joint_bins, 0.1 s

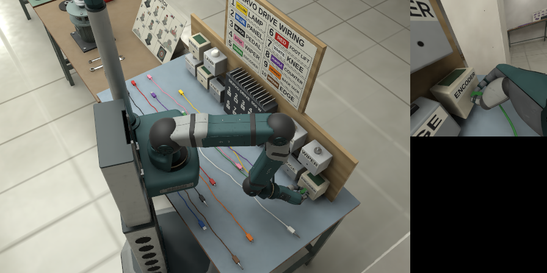R joints 17 75 118 -80 69, 559 -113 858, 79 35 -50, 42 -91 3, 2, tips 13 36 123, 15 61 126, 7 45 62. Torso joints 766. Base. Camera 0 -684 2158, 15 58 -80, 97 -25 0

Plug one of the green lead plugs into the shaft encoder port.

129 128 130 125 128 0 127 121 130 127 135 130 128 128 128 128 128 128 128
